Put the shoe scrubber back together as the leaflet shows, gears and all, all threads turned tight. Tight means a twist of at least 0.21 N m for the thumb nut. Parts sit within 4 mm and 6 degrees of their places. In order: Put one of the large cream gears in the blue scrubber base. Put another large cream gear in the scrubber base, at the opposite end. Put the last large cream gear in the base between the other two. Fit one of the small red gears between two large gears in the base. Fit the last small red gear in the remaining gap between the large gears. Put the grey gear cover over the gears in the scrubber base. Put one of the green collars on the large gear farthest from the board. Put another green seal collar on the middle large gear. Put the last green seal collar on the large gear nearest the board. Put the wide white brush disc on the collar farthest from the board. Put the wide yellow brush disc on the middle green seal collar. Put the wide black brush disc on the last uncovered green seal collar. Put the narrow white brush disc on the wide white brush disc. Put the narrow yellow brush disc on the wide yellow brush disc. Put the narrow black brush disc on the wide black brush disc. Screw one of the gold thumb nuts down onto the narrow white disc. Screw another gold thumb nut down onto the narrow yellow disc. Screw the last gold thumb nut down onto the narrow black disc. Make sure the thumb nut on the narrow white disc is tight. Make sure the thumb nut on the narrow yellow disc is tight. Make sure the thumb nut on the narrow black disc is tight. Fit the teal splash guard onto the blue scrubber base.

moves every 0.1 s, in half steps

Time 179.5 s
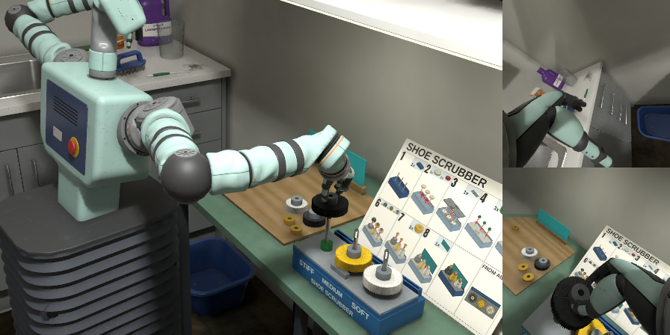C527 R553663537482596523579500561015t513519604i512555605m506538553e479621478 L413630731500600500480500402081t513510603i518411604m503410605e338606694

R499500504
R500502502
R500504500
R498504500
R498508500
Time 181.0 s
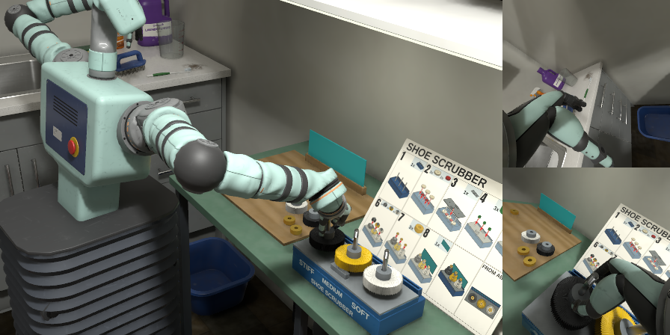C527 R553685538482596523579500561015t512519604i512555605m506538553e484617480 L413630731500600500480500402081t513510603i518411604m503410605e337606694

hold
hold
hold
R498498502
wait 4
Rt502514497i502487496
Rt500503499i500497499
Rt500499500i500501500
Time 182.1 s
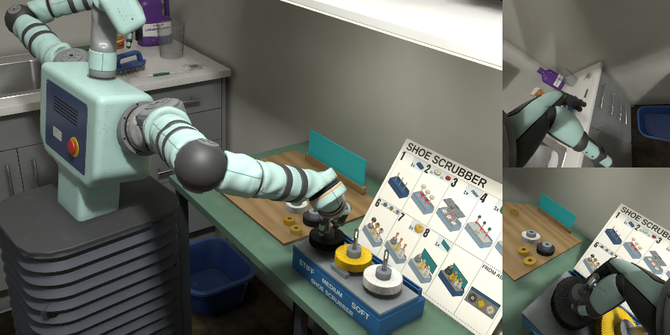C527 R553685538482596523579500561017t512518604i512556605m506538553e484616480 L413630731500600500480500402081t513510603i518411604m503410605e338606694

Rt500499500i500501500
R498496500t500498500i500502500
R498492500t500498500i500502500
R498474500t500494500i500509500m500499502
R497452504t500493500i500509500m500499505
R493434525t500496500
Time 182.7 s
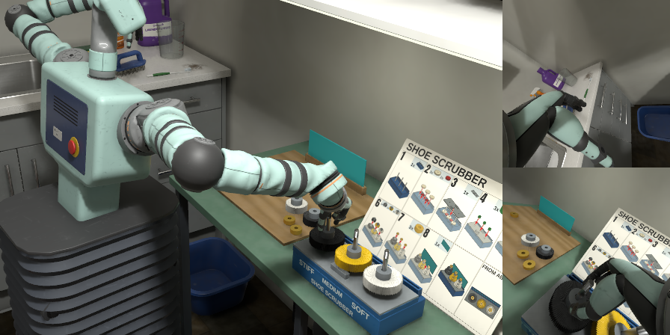C527 R553680539482596523579500561026t512512604i512564606m506537554e483615479 L413630731500600500480500402081t513510603i518411604m503410605e338606694

R489428553498498500500t501500500m500500505
R484452589m500500505
R480484614498496498500e556478528
R481504623497496495500m500500503e572484537
R481512623e582490546
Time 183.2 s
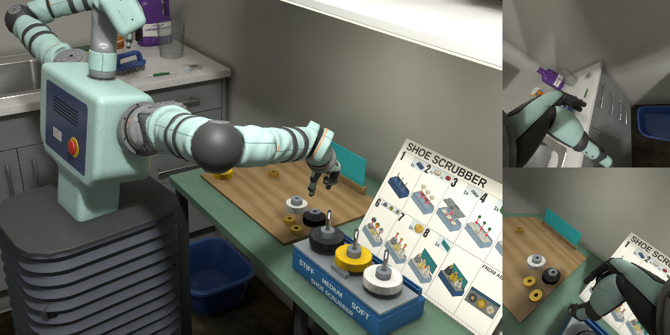C527 R549671564483597520578500563027t513512604i512567605m506537561e494609485 L413631731500600500480500402081t513510603i518411604m503410605e338606694

R479520620498498498500
R478530616498496498500
R479540614497496495500
R481546610
R484556599499498496500
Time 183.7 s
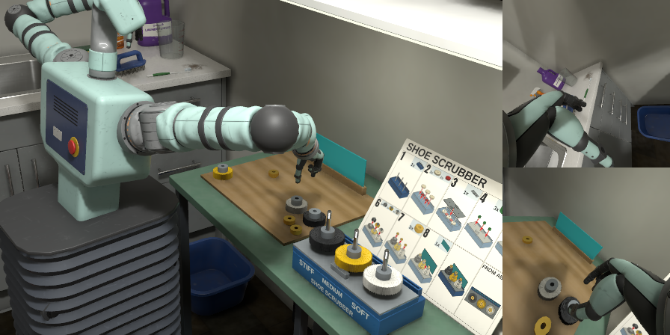C527 R544681596485597516576501565027t513512604i512567605m506537562e519610506 L413631731500600500480500402081t513510603i518411604m503410605e337606694

R486566579
R491560545
R497546514
R500526498
R501510496
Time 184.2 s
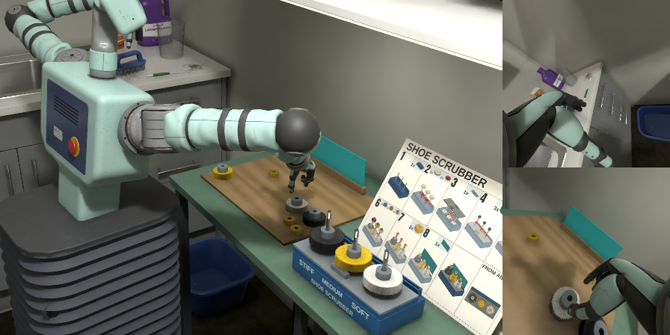C527 R542695608486598516575500566027t513512604i512567605m506537562e529617520 L413631731500600500480500402081t513510603i518411604m503410605e337606693

R500502498
hold
hold
hold
hold
hold
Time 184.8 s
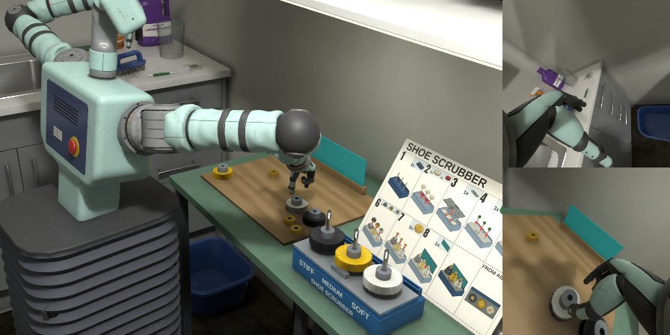C527 R542696608486598516575500566027t513512604i512567605m506537562e529618520 L413631731500600500480500402081t513510603i518411604m503410605e337606693

R499498496
hold
hold
hold
R495514503
R493532507498500500500
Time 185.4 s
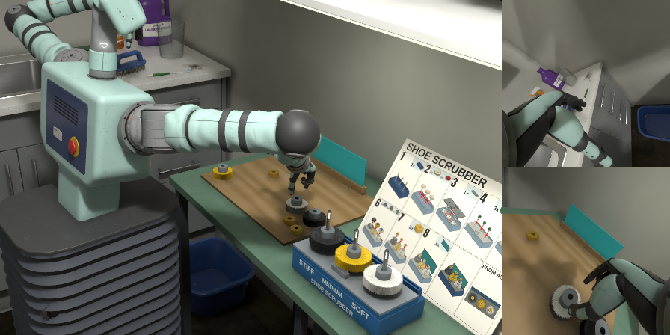C527 R542698608486598516575500566027t513512604i512567605m506537562e529619520 L413631731500600500480500402081t513510603i518411604m503410605e337606693

R493538505
R496534501
R498520500
R498506498
hold
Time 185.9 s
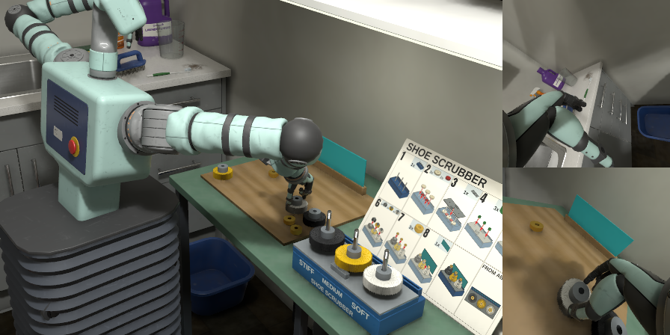C527 R541705609486598515575501566027t513512604i512567605m506537562e531624523 L413631731500600500480500402081t513510603i518411604m503410605e337606693

hold
hold
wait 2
Rt500505500i501495500
hold
Ri500495500
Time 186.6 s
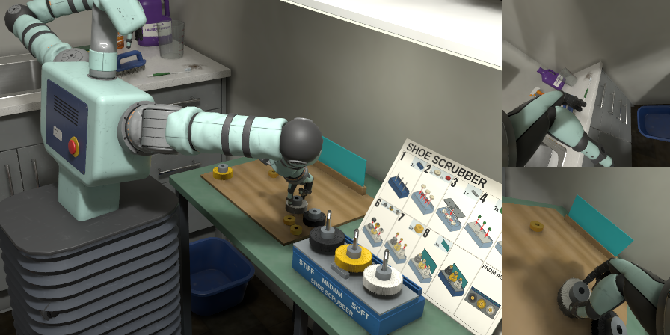C527 R541705609486598515575501566022t513516604i513563605m506537562e531624523 L413631731500600500480500402081t513510603i518411604m503410605e337606693

Rt500504500i500495500
Rt500504500i500495500
Ri500494500
Rt500504500i500497500
Rt500506499i501493498
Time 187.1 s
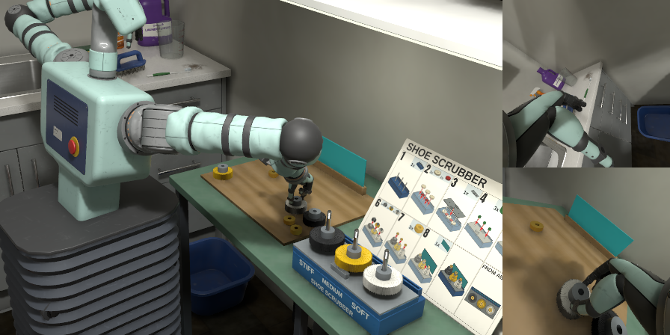C527 R541705609486598515575501566017t513518605i513559606m506537562e531624523 L413631731500600500480500402081t513510603i518411604m503410605e337606693

Rt501514497i502486496m500500497
R498494500t501520494i503480493
R498472500
R501444496t501520494i502480494m500500497e492462488
R504416480500502500500e478446469
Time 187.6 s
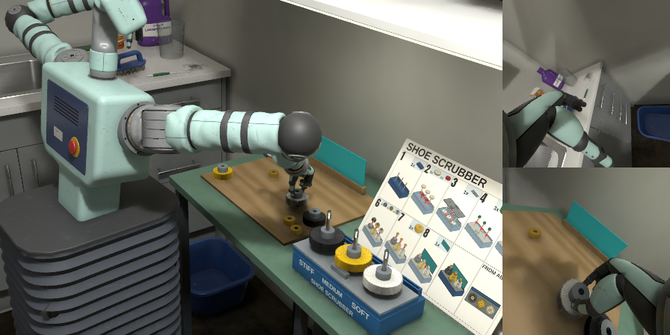C527 R541697608486598515576500566014t513520604i512557605m506537558e530620522 L413631731500600500480500402081t513510603i518411604m503410605e337606694

R510396463500504500500m500500497e463442450
R520400435500512500500i504480493m500500497
R527416410500520500500
R532430394500522500500
R536440387500522502500i502480493m500500498
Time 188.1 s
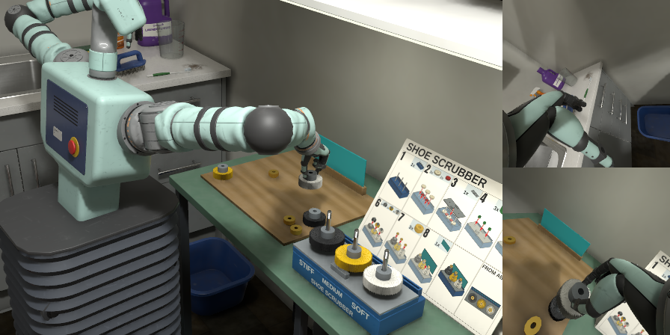C527 R548674586489598518585500553014t513520604i514557605m506537555e514608501 L413630731500600500480500402081t513510603i518411604m503410605e337606693

R538446385500524502500
R538448383498524500500
R537452381498522500500e423508449
R537458379498520500500e429512457
R538466377498506500500e441514467
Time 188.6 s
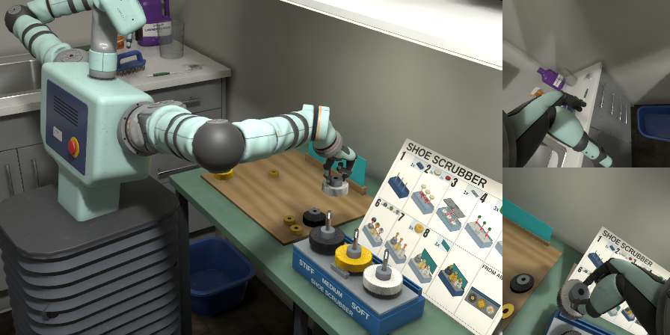C527 R559661554493598519593500536014t513520604i512557605m506537553e492609484 L413630731500600500480500402081t513510603i518411604m503410605e338606694

R540472376498492502500e454516476
R540480376500484502500e471520484
R540486376500480500500e488522491
R540492376498478498500e503520496
R540496377498478500500e520518504
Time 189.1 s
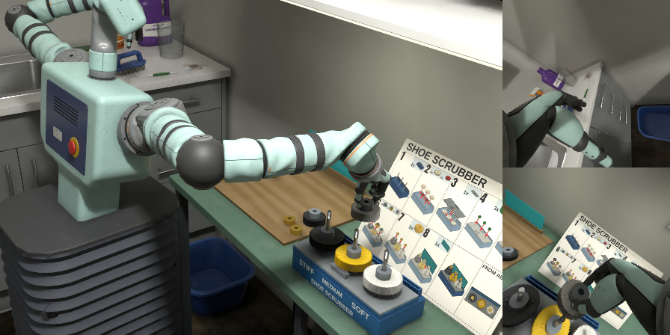C527 R570658520489598518586500552014t513520604i512557605m506537553e485615480 L413630731500600500480500402081t513510603i518411604m503410605e338606694

R536500385498480500500e534510511
R532504396498482500500
R523514429498488500500
R512524464498494498500
R503516484
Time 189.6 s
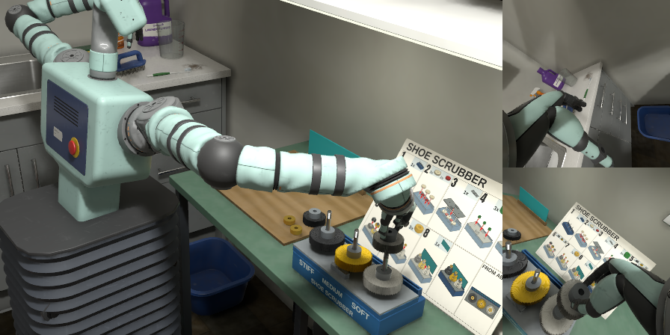C527 R577662500487598517579499562014t513520604i512557605m506537553e494616484 L414630731500600500480500402081t513510603i518411604m503410605e338606694

hold
hold
hold
R498496502498500500500
hold
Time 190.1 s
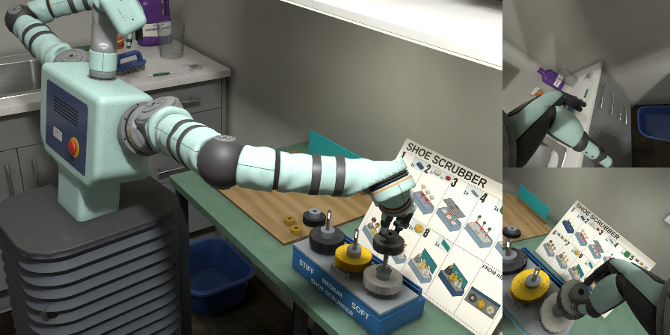C527 R577663500488598516579500562014t513520604i512557605m506537553e494616484 L413630731500600500480500402081t513510603i518411604m503410605e338606694

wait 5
R498498502
R497502504
R497502504
R498502500
R498504500
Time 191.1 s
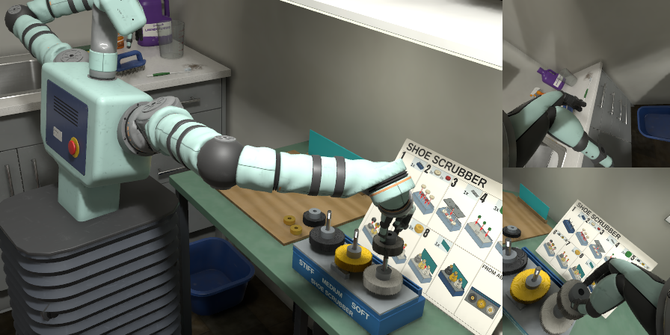C527 R577664500488598516579500562014t513520604i512557605m506537553e494617484 L413630731500600500480500402081t513510603i518411604m503410605e338606694

R498506500
R498514500
R498524500
R498532500
R496538499
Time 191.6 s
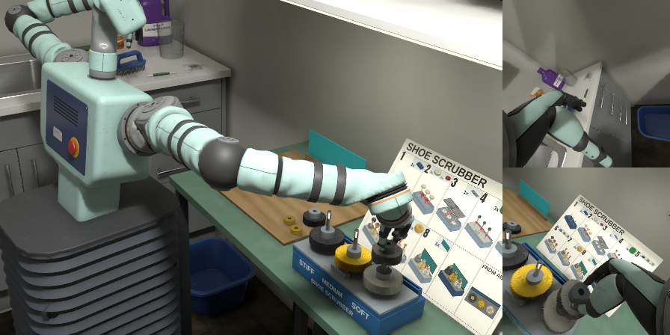C527 R577670500487598516579500562014t513520604i512557605m506537553e494617484 L413630731500600500480500402081t513510603i518411604m503410605e338606694

R496532499
R498522500
R498512500
R498506500
hold
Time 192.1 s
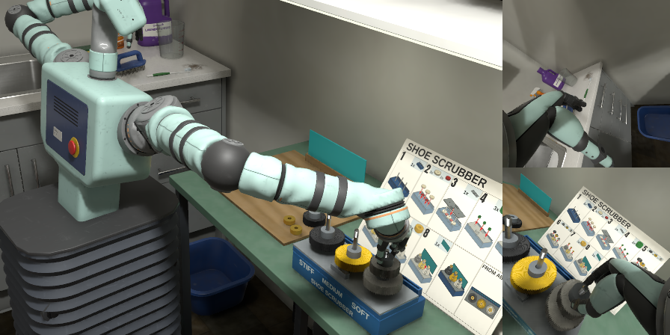C527 R577677500488598516579500562014t513520604i512557605m506537553e495618484 L413630731500600500480500402081t513510603i518411604m503410605e338606694

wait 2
Rt501516496i503485496
Rt500505499i501495499
Rt500499500i500501500
Ri499501500
Rt500498500i500501500
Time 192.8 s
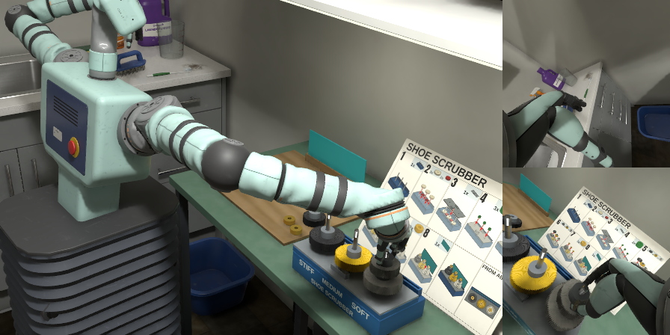C527 R577677500488598516579500562017t513518604i512559606m506537553e496618484 L413630731500600500480500402081t513510603i518411604m503410605e338606694

R498494500t500498500i500502500
R497474504t500495500i500506500m500500501
R495454515t500493500i500508500m500499505
R491450553t500495500i500506500m500499506
R487458591t500498500m500499506
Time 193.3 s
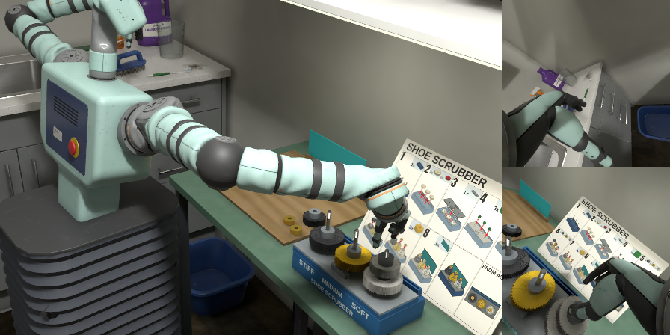C527 R576668509488598515579500562027t513512605i512566606m506536558e493617483 L413630731500600500480500402081t513510603i518411604m503410605e338606694

R485476613m499500505e498492500
R485490623502498502500e509494506
R478498626
R470502625
R459506620
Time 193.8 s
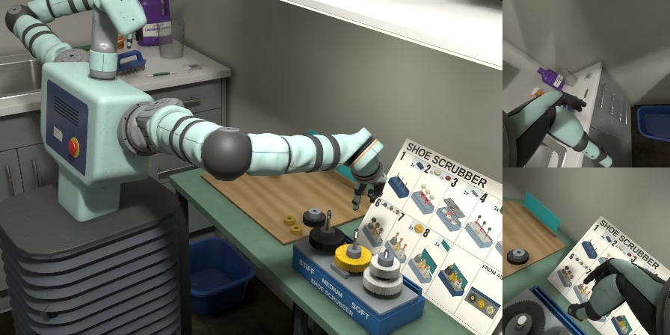C527 R570668542487598515578501562027t513512604i512567606m505536562e495613485 L414630731500600500480500402081t513510603i518411604m503410605e338606694

R449508616502498498500
R442512613
R436514611502498500500
R431516606
R426518601
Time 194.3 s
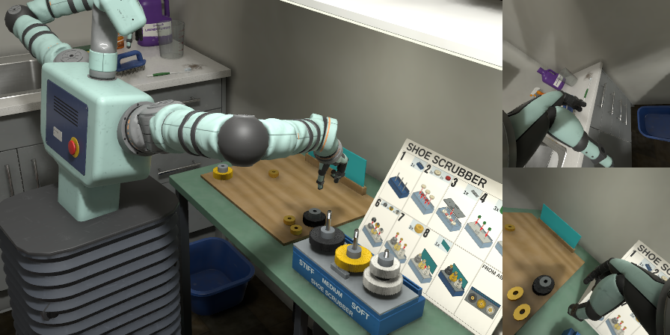C527 R553672573487598515578500563027t513512604i512567606m505536562e502609491 L413631731500600500480500402081t513510603i518411604m503410605e338606694

R423520598
R423520596502498500500
R423520596e564492566
R423520598
R423520596
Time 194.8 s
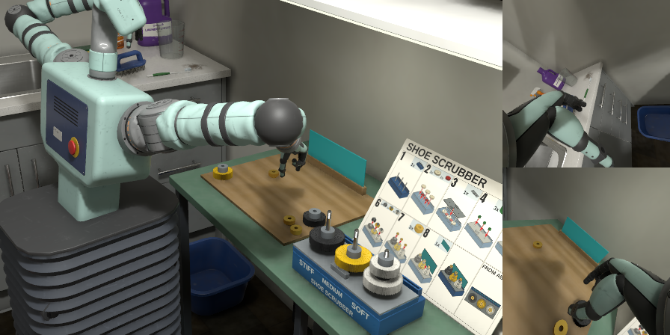C527 R532679601487598515577500564027t513512605i512567606m505536562e519607507 L413630731500600500480500402081t513510603i518411604m503410605e338606694

R421520596
R421520596502500500500
R421520596e548508645
R423520596502498500500
R423520596
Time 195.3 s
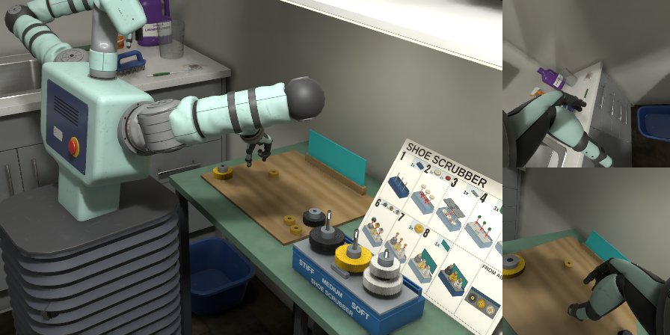C527 R511685628487598515576500565027t513512605i512567606m505536562e534609545 L413631731500600500480500402081t513510603i518411604m503410605e337606694

R421520596
R421520596e482520645
R426520591e469518632
R434522580502498500500e466526607
R454524554
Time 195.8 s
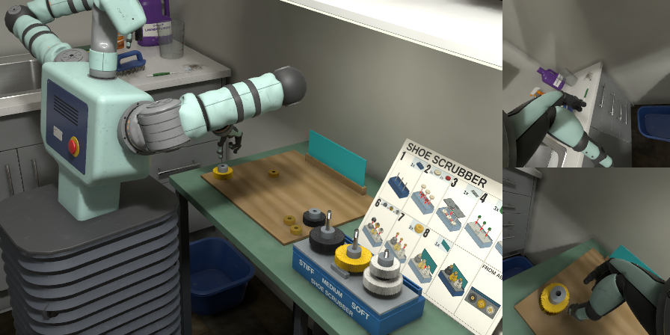C527 R491692653486598515575500566027t513512605i512567606m505536562e528615582 L413631732500600500480500402081t513510603i518411604m503410605e337606693

R476526528
R492518509
R500508500
hold
hold
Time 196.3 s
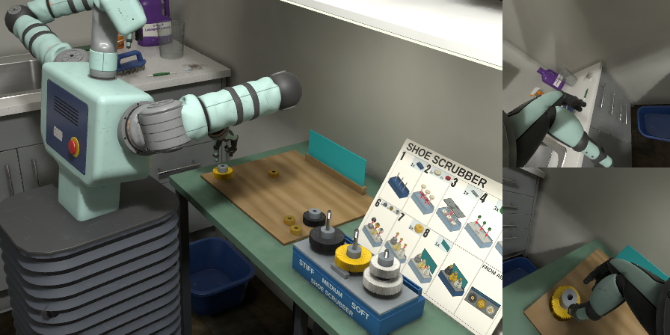C527 R489696656486598516575500566027t513512605i512567606m505536562e526620588 L413631731500600500480500402081t513510603i518411604m503410605e337606694

hold
R496516501
R495536505
R497538504
R498532500
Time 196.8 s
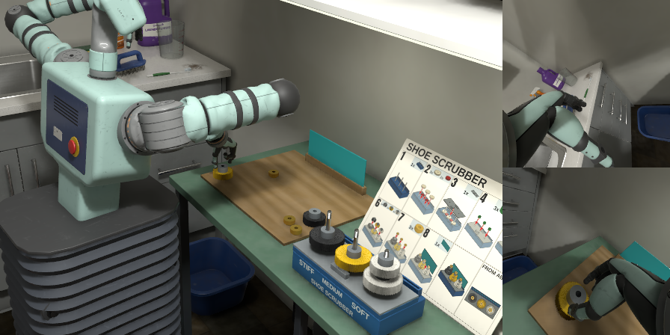C527 R488703657486598516576500566027t513512605i512567606m505536562e525625590 L413631732500600500480500402081t513510603i518411604m503410605e337606694

R498520498
R498508498
hold
hold
R499496496500502500500t500503500i500497500
Rt500505500i500495500
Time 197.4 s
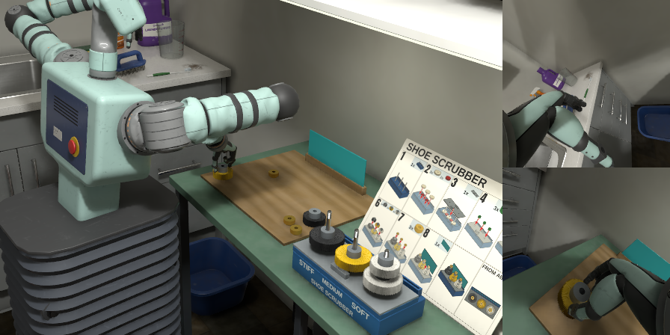C527 R488705657486598516576500565027t513512605i512567606m505536562e525628590 L413631731500600500480500402081t513510603i518411604m503410605e337606693

Rt500505500i500495500
Rt500505500i500494500
Rt500504500i500494500
Rt500504500i500494500
Rt500504500i500493500
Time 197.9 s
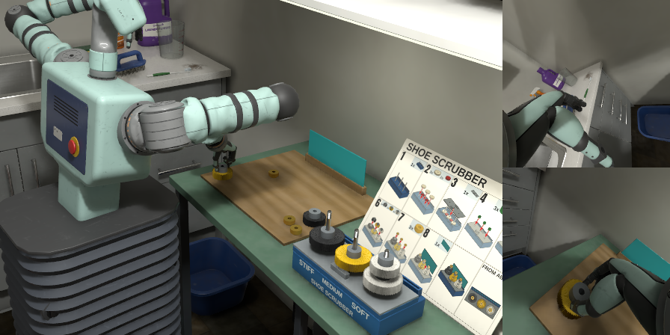C527 R488705657486598516576500565017t513518605i513560606m505536562e525628590 L413631731500600500480500402081t513510603i518411604m503410605e337606693

Rt500504499i501494499
Rt501512497i502487496m500500498
R500494498t502520494i503481493m500500497
R503474495t502521494i503481493e501476496
R509452486t501522493i502480493m501500497e508458483
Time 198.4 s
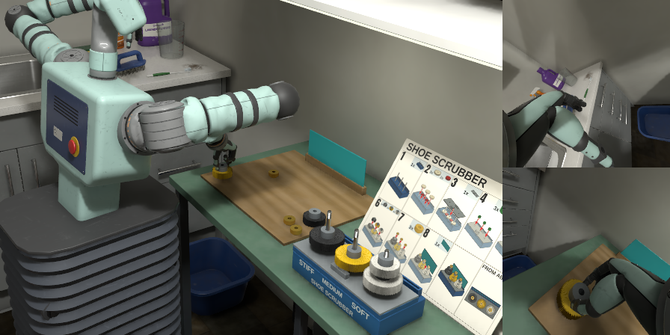C527 R488703657486598516576500565014t513520604i513557605m505536560e525626590 L413631732500600500480500402081t513510603i518411604m503410605e337606693

R529442459t501521494e522450451
R553440431m500500497e534448415
R569446414e538454385
R575454405e529462371
R576458401m500500497e517464359
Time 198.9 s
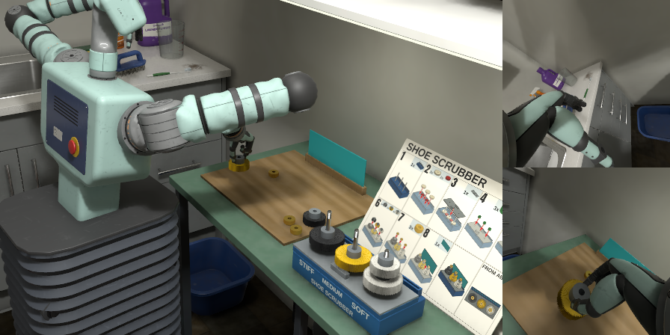C527 R503689639486598516576500565014t513520604i512556605m505536556e533613564 L413631731500600500480500402081t513510603i518411604m503410605e337606694

R573458403498502500500e504470354
R573460403e486472350
R575460403e469476353
R575460403m500501499e453484360
R577458404500502500500e440488367
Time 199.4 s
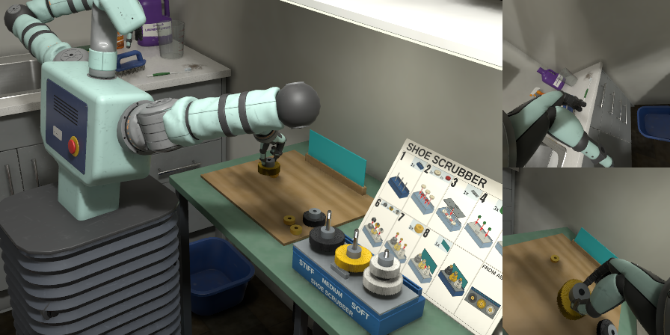C527 R524678612486598516577500564014t513520604i512556605m505536553e527606523 L413630731500600500480500402081t513510603i518411604m503410605e337606693

R577460404
R575458403
R575458403498502500500
R573460403
R570462400
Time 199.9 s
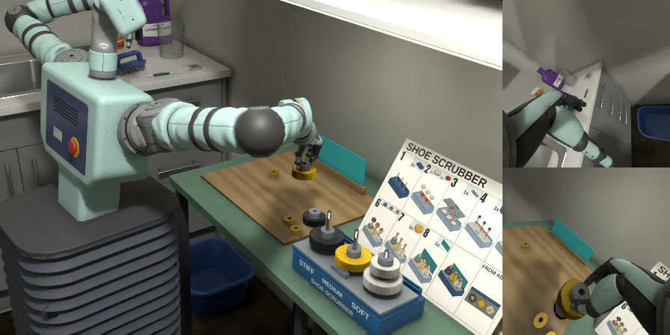C527 R544667586487598517577500563014t513520604i512556605m505537553e508608496 L413630731500600500480500402081t513510603i518411604m503410605e337606694

R568462398
R561466392500502500500e451518461
R554470389e456524466
R544476385498502500500e459524471
R533482378e460522475
